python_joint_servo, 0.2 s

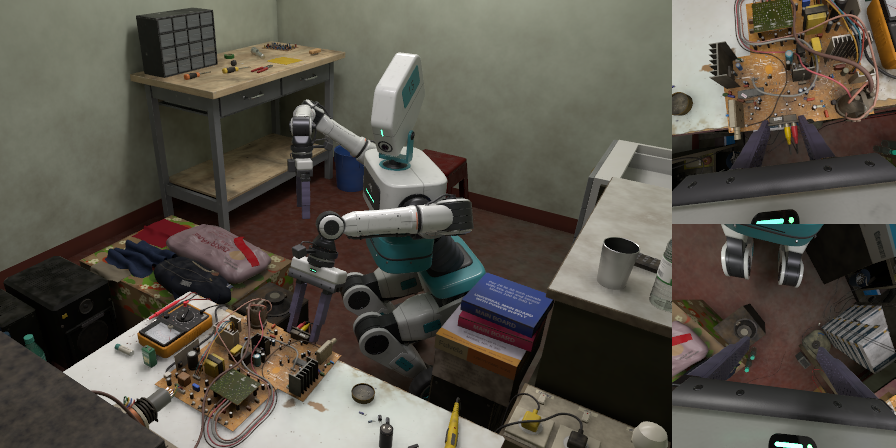R joints 125 13 -89 90 -55 88 -99, 377 43 68, 2 18 -98, 2 98 18, 125. L joints -4 121 4 92 -79 73 52, 458 583 22, 30 30 -90, 71 -71 0, 54. Torso joints 19. Camera 597 1612 866, -18 -86 -47, -98 20 1
right.servo_j([2.178, 0.227, -1.553, 1.567, -0.964, 1.534, -1.732])
right.gripper.move(0.125)
left.servo_j([-0.064, 2.109, 0.071, 1.604, -1.380, 1.269, 0.908])
left.gripper.move(0.054)
torso.move(0.019)

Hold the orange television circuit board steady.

right.servo_j([2.123, 0.248, -1.551, 1.630, -1.017, 1.331, -1.685])
right.gripper.move(0.085)
left.servo_j([-0.067, 2.157, 0.075, 1.679, -1.375, 1.279, 1.066])
left.gripper.move(0.043)
